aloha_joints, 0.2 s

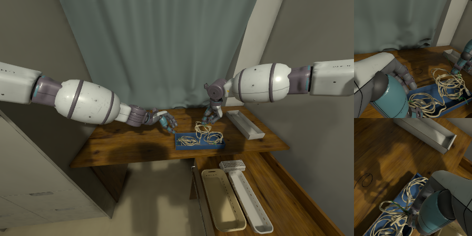R joints 126 38 -123 93 -85 68 -50, 771 -176 284, -1 52 -85, 23 -83 -51, 0, tips 22 50 152, 26 66 154, 9 56 78. L joints 130 38 -138 109 20 -11 141, 715 21 291, -7 -64 -76, -99 12 0, 41, tips 21 -27 153, 30 -88 154, 6 -89 154. Torso joints 520. Base. Head 0 36. Camera 174 0 750, 81 0 -58, 0 -100 0
[2.276, 0.667, -2.404, 1.909, 0.353, -0.186, 2.460, 0.34, 0.021, -0.027, 0.153, 0.030, -0.088, 0.154, 0.006, -0.089, 0.154, 2.195, 0.669, -2.141, 1.623, -1.481, 1.182, -0.873, 0.00, 0.022, 0.050, 0.152, 0.026, 0.066, 0.154, 0.009, 0.056, 0.078, 0.520, 0.000, 0.000, 0.000, 0.002, 0.620]

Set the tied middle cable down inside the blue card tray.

[2.281, 0.668, -2.405, 1.911, 0.354, -0.186, 2.460, 0.34, 0.021, -0.027, 0.153, 0.030, -0.089, 0.154, 0.006, -0.089, 0.154, 2.197, 0.678, -2.146, 1.634, -1.452, 1.169, -0.697, 0.00, 0.023, 0.058, 0.149, 0.027, 0.059, 0.151, 0.009, 0.056, 0.078, 0.520, 0.000, 0.000, 0.000, 0.002, 0.620]
